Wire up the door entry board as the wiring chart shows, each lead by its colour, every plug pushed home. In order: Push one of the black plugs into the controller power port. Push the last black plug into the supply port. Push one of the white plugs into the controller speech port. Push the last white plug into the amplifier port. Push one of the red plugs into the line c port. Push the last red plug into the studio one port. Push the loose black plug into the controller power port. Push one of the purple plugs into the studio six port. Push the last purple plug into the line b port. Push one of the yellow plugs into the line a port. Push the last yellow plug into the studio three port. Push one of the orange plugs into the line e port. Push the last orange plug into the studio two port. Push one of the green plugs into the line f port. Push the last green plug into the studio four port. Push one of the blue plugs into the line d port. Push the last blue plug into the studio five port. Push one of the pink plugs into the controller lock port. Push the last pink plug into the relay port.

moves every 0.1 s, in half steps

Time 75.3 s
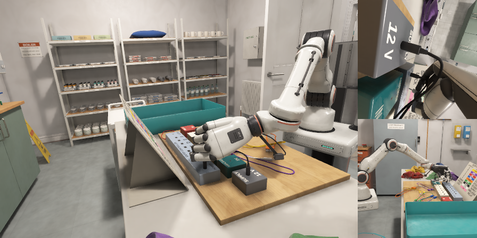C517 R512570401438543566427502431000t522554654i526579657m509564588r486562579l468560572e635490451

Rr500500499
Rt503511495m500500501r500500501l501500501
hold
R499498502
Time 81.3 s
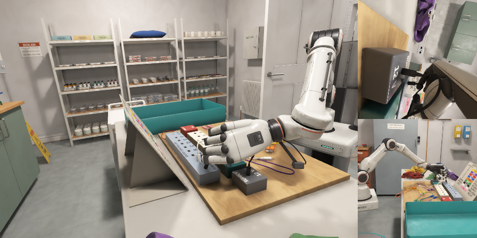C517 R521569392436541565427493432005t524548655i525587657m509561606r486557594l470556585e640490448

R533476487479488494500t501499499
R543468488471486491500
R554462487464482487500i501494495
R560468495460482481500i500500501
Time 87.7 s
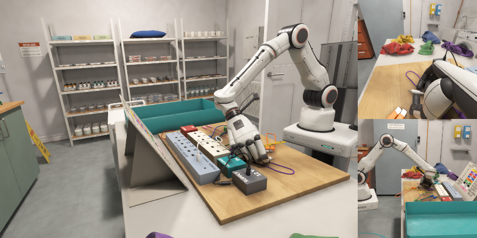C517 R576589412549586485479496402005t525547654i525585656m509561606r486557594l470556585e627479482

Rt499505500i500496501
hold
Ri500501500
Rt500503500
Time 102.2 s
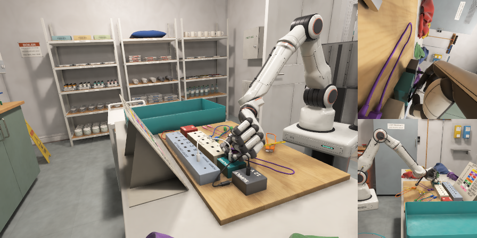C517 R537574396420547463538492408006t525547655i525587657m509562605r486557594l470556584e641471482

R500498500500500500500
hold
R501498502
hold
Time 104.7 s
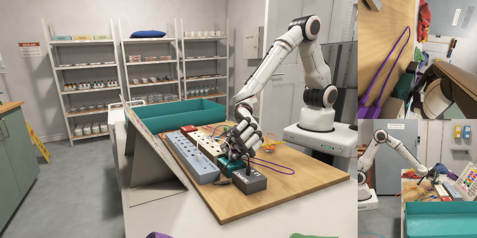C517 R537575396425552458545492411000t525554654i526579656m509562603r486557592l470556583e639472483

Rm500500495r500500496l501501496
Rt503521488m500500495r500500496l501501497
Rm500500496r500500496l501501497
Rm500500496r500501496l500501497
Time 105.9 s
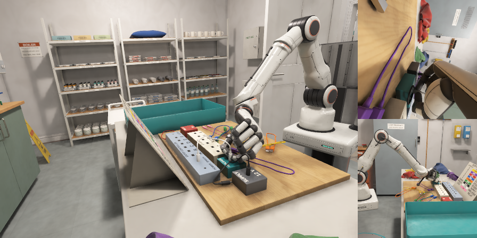C517 R538576396425551458545492411000t521555653i527579656m509564589r485560580l469559573e638473482

hold
R500506500
R501492502
R499490502
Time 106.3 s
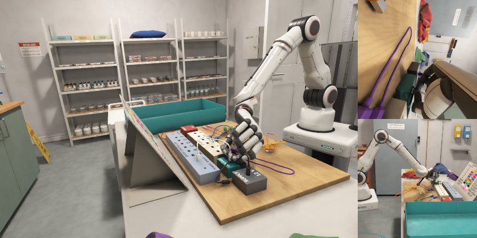C517 R538576396426552458545492411000t522554654i527579657m509564589r485560580l469559573e638473483

Rt505520490i503479488m500501499r500502499l500501499
Rt505519490
Rt505520489i503479487r500501499
R501496502t505522488i503477486
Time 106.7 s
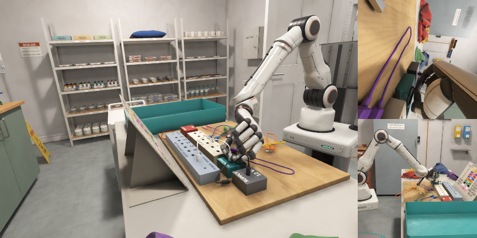C517 R538576396425552458545492411000t523554654i527579657m509565588r486561579l468560572e639472483

Rt504518490i502481488m500499502r500499502l501499502
Rt503507495i501493494m500498509l502496504
Rt502496500i499505499m499500511r500497507l502495508
Rt501493501i498508500m499499513r500497512l501498506
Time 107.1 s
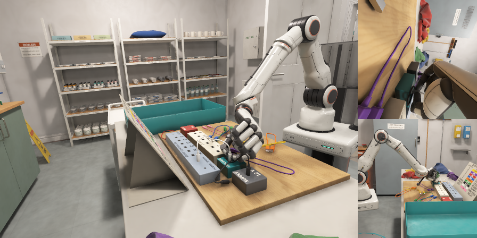C517 R538575396425551458545492411000t524552654i526581656m509563599r486558585l470555578e639472483

Rt501493501i498508501m500498506l500499505
R502500501t500496500m500499505r500499506
Ri500501500l500500502
Ri500499500r500500501l501500503
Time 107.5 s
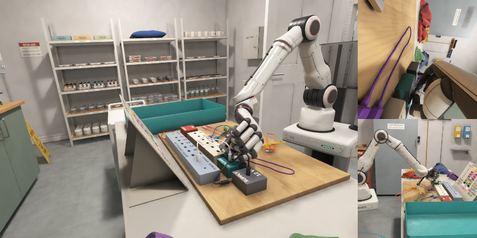C517 R538575396425552458545492411006t525547654i525587657m509562605r486557593l469555582e639472483

R510490507t500501500
R523480513
R533470521
R542466526
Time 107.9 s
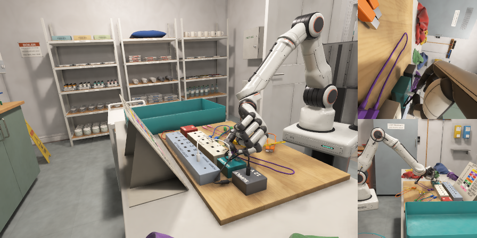C517 R543571399425551458545492411005t525547654i525587657m509562605r486557594l470555584e644469485

R539470522
R530476518
R516486509
hold
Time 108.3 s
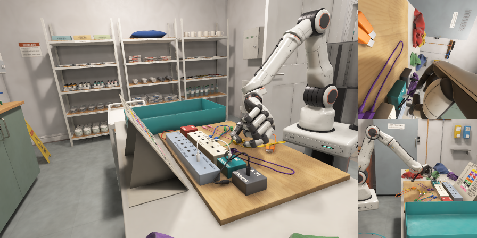C517 R549567402425551458545492411005t525548654i525587657m509562605r486557594l470555584e652466489

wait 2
R501498502
hold
R501494502
R502480501
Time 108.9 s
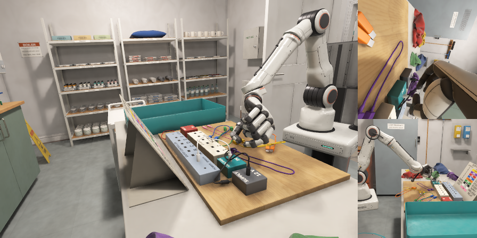C517 R548567402425552458545492411005t525548654i525587657m509562605r486557594l470555584e652466489

R500464500
R502456501
R501454502
R501462502
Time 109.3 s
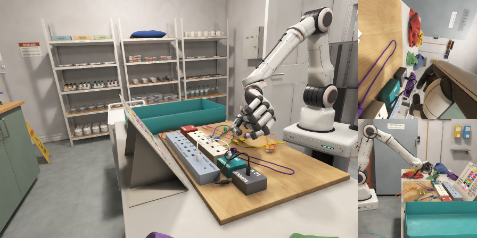C517 R549558402425551458545492411005t525548654i525587657m509562605r486557594l470555584e657464491

R499472502
R500486500
hold
hold
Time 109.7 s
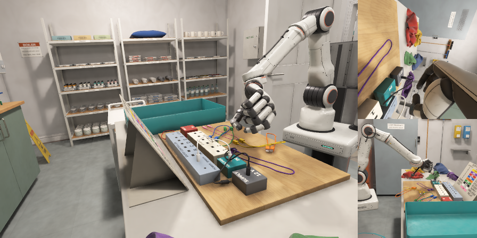C517 R548555402425551458545492411005t525548654i525587657m509562605r486557594l470555584e658464492

R501498502
hold
Rt500499501i500500501
Rt500493508i498509510
Rt500476519i496530520
Rt499458521i496549518
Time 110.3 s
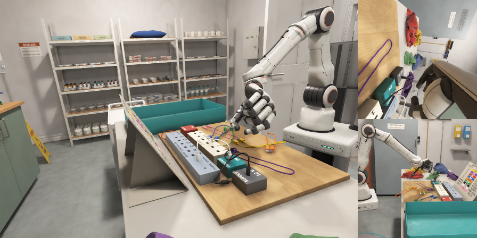C517 R548554402425551458545492411022t525537665i523601670m509562605r486557594l470555584e658464492

Rt500453512i499543507
Rt498465501i501522499
Ri501511497
Rt497491498
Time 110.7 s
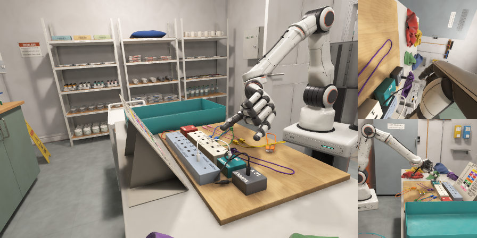C517 R548554402425551458545492411093t523488676i522644677m509562605r486557594l470555584e658464492

Rt499496499
R499498502t500508501i500491502
R491498510497508495500t500514502i500485502
R480496519497518491500t500514501i500483501
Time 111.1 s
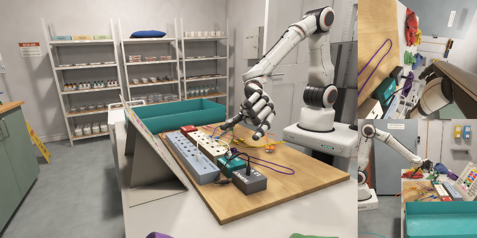C517 R547555403425552460542491410087t522492676i522638678m509562605r486557594l470555584e658464492

R468492528496528486500i500488500
R460490536493536481500i500488500
R453490544492542479500i500487500
R447490549490546478500t500501498i500488500
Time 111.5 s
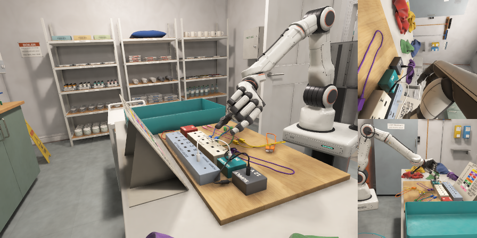C517 R539554411425561476516482403069t522501677i522620678m509562605r486557594l470555584e660463493

R446490553490550478500t500508500i500488500
R446492555487552479500t500512500i500488500
R448490555487550479500t500512500i500488500
R447492557487550479500t500511500i500488500
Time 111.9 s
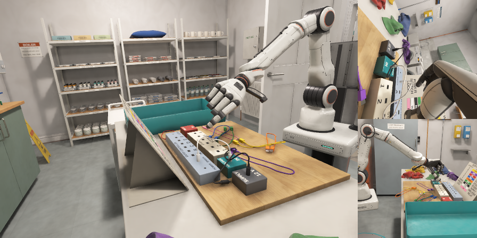C517 R527554424432573497476474406049t522512677i522604678m509562605r486557594l470555584e659463493

R445492558487552481500t500511500i500488500
R446496559485552481500t500511500i500488500
R448496560484552483500t500511500i500489500
R448494561486550483500t500512500i500494500
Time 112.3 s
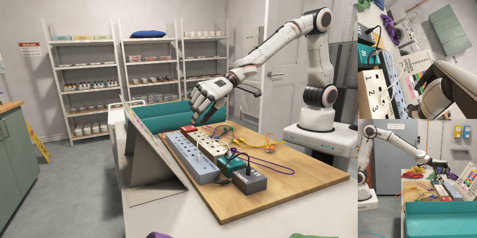C517 R517554435445583510442471424031t522524677i522591678m509562605r486557594l470555584e655465491

R448494561486550483500t500512500i500497500
R445492563484550485500t500512500i500499500
R447496565484550485500t500512500
R446502567483550487500t500503499i501495499
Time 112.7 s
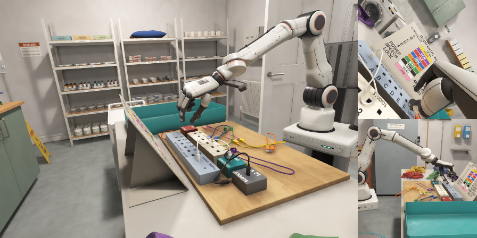C517 R506556450465592517412474460011t522541677i522587678m509562605r486557594l470555584e647467489

R449506566485550487500t501512496i502485495m500500496r500501497l500501498
R451508564485550489500t499503500i499501500m500500501r499500500l500500501
R453510565485550489500t500507499i500497499m500500499r500500499l500501500
R455512564484548491500t501512497i502491497m500500496r500500496l501501497
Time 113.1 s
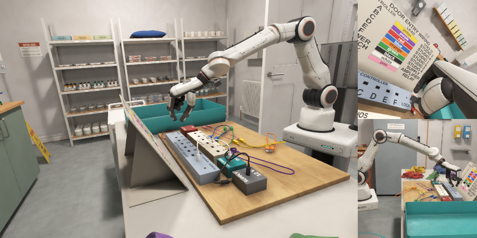C517 R496558464482597514402482499001t522548676i523581677m509562605r486557593l469555584e636473488

R456516562484546491500t499498501i499505501m500500501r500500501l501500501
R462520557485544493500t499494502m500500503
R468530549487536494500i498511503m500500503
R476536539490528497500
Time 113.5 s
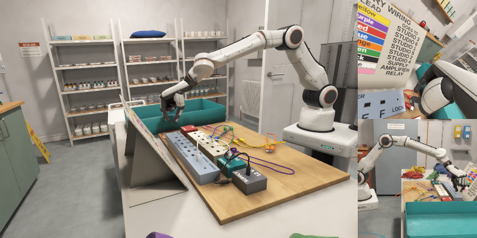C517 R488563475491599506405490529003t521548676i522584677m509562606r486557594l470555584e624480488

R485538527496518499500
R493536515498510499500
R496530507
R499520502499502502500
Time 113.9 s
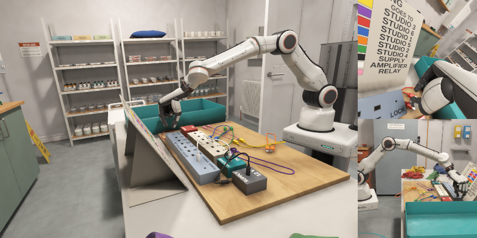C517 R485571479494600503409493541005t521547676i522585678m509562606r486557594l470555585e620484488

R502508501
hold
hold
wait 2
R502498499
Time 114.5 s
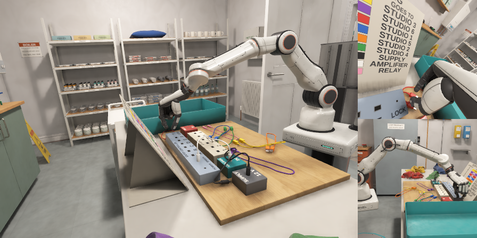C517 R485573480493600503409493542005t521547676i522585678m509562606r486557594l470555585e619485488

hold
R502498499
hold
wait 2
R495510509500498500500
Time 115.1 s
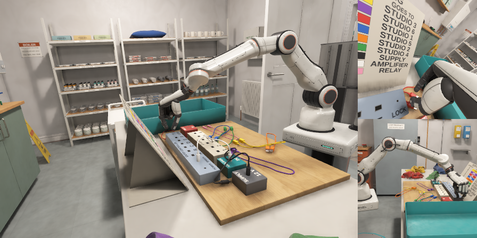C517 R485573479493600503409493541005t521547676i522585678m509562606r486557594l470555585e619485488

R489522515502496501500
R485532521500494500500
R486530519500494500500
R492526512
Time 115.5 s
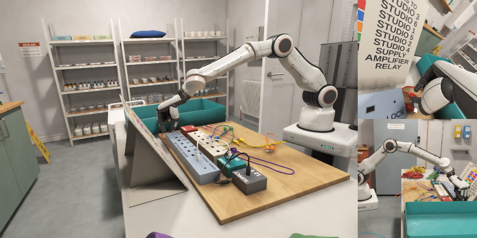C517 R482580483494600503408493538005t521547676i522585678m509562606r486557594l470555585e616488490

R499520504
R504512501
R506510500t500497501
R504506499
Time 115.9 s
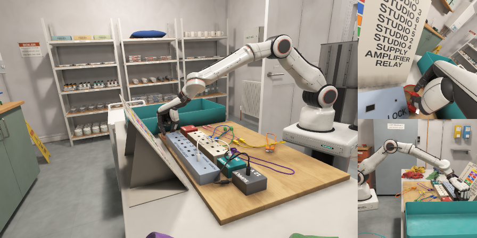C517 R482583483493600503408493538003t522550676i522585678m509562606r486557594l470555585e615488490

hold
R504502499t500495501
Rt499499501i500498500
Rt499502501i500496500
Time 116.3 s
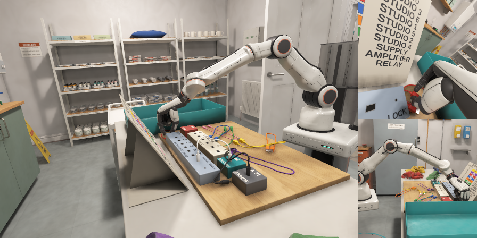C517 R482583483493600503408493538002t521550676i522585678m509562605r486557594l470555585e615488490

Rt500502501i501495500
Rt500499500i500499500
Rt501507498i501492498m500500499r500500498l500500499
Rt501515496i502485495m500499495r500500496l500500496
Rt502519494i503480493r500500496l501500496
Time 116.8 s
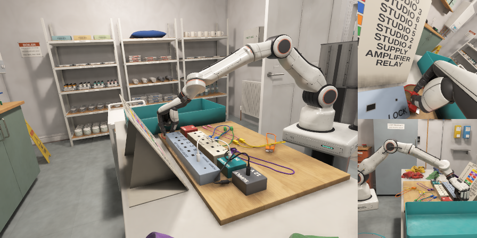C517 R482583483493600503408493538000t521553676i522582678m509561602r486557591l470555582e615488490

Rm500500495r500500496l501501496
Rt502518494m500500495r500500496l501501496
Rr500501496
Rm500500496r500501496l501501497
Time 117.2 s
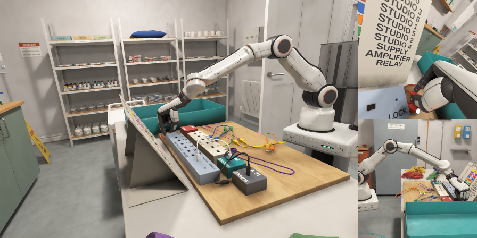C517 R482583483493600503408493538000t521553676i522582678m509562597r486557587l470557578e615488490

R502498501m500500496r500501496l500501497
R502488501
R502476501m500500496r500501496l500501497
R502460501
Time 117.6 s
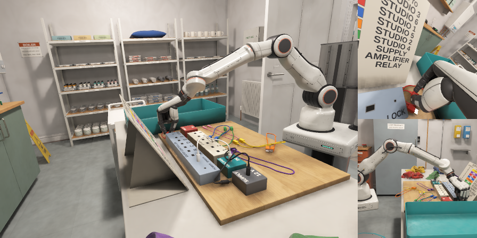C517 R482580483493600503408493538000t521553676i522582678m509562592r486558581l469558574e616488490

R504454501500498500500m500501497r499502498l500501498
R508454500500494500500
R514462502500490500500m500502498r499502499l500501499
R530472505501480498500
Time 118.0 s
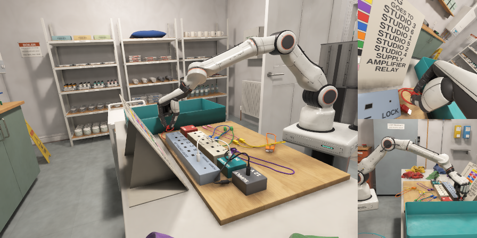C517 R483572483493600503406492533000t521553676i522582678m509563590r486560580l469559572e619484491

R543486509499470498500
R549492511498464499500
R551496511498464499500
R549498511498468499500
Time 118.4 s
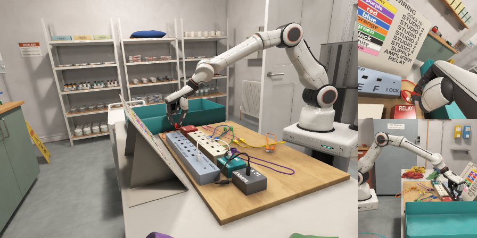C517 R493571485493600502401493509000t521553676i522582678m509564589r485561580l469560572e629476496

R543498511498470499500
R539498510498472499500
R537498509498474499500
R535498509498476499500
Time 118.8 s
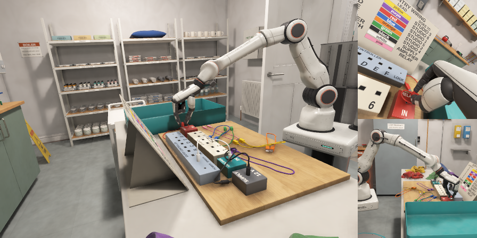C517 R502571487493600500401493487000t521553676i522582678m509564589r485561580l469560572e635472499

R535500509499476498500
R539500508499474498500
R541500508499472498500
R543498509499468498500
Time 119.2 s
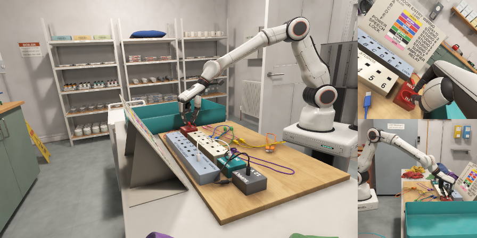C517 R510571488493600499406493468000t521553676i522582678m509564589r485561580l469560572e639470502

R547500510499466498500
R551498511498462499500
R557500511498458499500
R559500512499456498500
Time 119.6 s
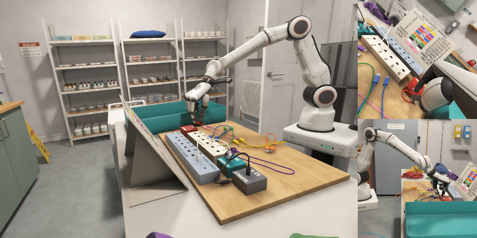C517 R522571491493600497421492439000t521553676i522582678m509564589r485561580l469560572e643468505

R561500512499454498500
R555504511499458498500
R544510507499468496500
R528520504497480495500
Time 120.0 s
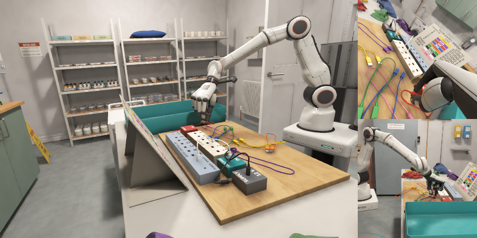C517 R533572493493600495441492419000t521553676i522582678m509564589r485561580l469560572e644468507

R514526502497490495500
R506530500
R502530501
R502530501
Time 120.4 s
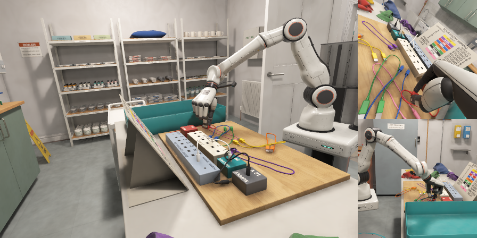C517 R534578493495600494443492418000t521553676i522582678m509564589r485561580l469560572e641470508

R502526501
R502518499
R502512499t501514495i502485495
R502506499t501505499i501495499
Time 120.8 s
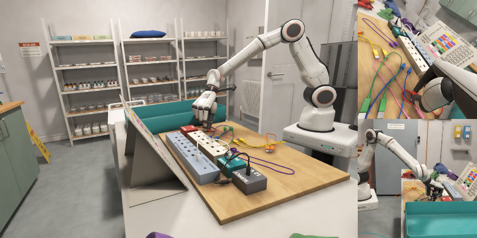C517 R534583493496600494443492418000t521553676i522582678m509564589r485561580l469560572e639471509

Rt500499500i500501500
R502500501i500501500
Rt500498500i500501499
Rt500497500i499501499
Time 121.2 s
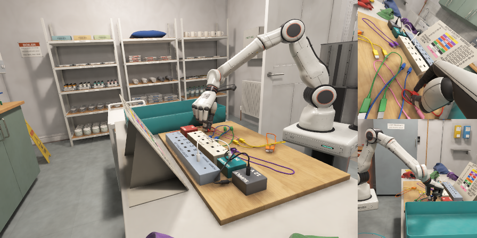C517 R534583493496600494443492418001t521552676i522585678m509564589r485561580l469560572e639471509

Rt500495500i499502499
hold
R502498501t500494501
R507488504t500494501
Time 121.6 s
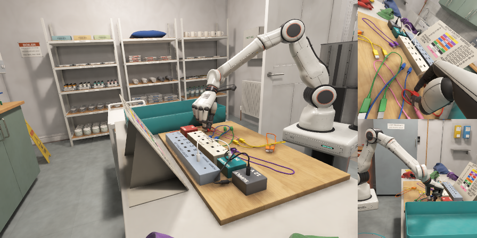C517 R534583493496600494443493418005t521549676i522587678m509564589r485561580l469560572e639471509

R512476508t500493502m500498507r500499502l501498505
R517464512t500497501i500499501m500499505r500497509l500498504
R519460512t500501500m500499510r500497509l501497508
R515464511i500499500r500499503l500499505
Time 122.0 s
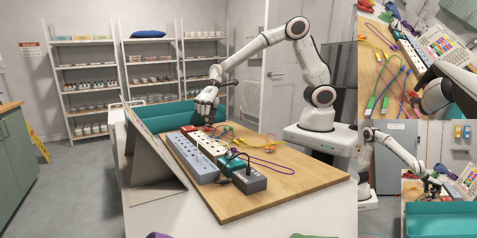C517 R537575495495600494443492418008t521545677i522586679m510562598r486557588l469556579e644468509

R511474505m499501506r500499504l500501504
R506488502m499500503r500500503l501500502
R504496501m499500503l501500502
Rm500500503r500500503
Rm500500503l500499502
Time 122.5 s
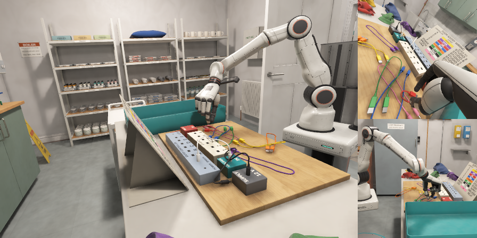C517 R538573496496600494443492418007t521546677i522587678m509563604r486557592l469557583e646467508

R501498498500502500500m500499502r500500502
R501496498501506496500l501499501
R501494498503512490500
R499490498504520487500
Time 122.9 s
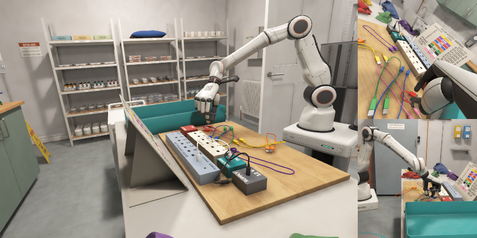C517 R538573496498600494440494420006t521546677i522586678m509562606r486557594l469556584e646467508

R497486495505528483500
R495484494506534481500
R495484494506536481500
R495484494505538483500
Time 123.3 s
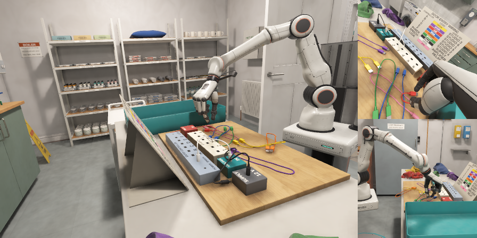C517 R538571495512599497424507435006t521546677i522586678m509562606r486557594l470556584e647467506

R496482493507540485500
R496484493507542485500
R495484494506542487500
R497484495507542490500
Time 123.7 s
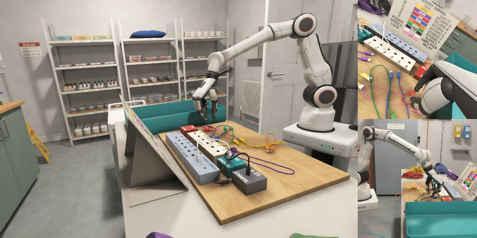C517 R537567494524597495408521466006t521546677i522586678m509562606r486557594l470556584e648466504

R498486493507542490500
R498488493507544490500
R498490493507546492500
R498488493506546494500
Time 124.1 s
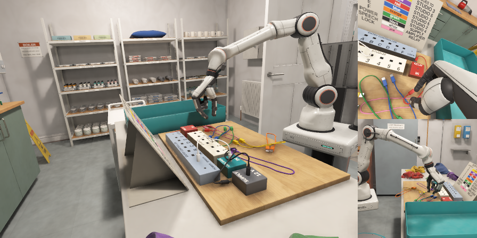C517 R537565492529595490404530500006t521546677i522586678m509562606r486557594l470556584e649466501

R500490494507546496500
R502492494507546496500
R502492494509548497500
R502494494509548499500
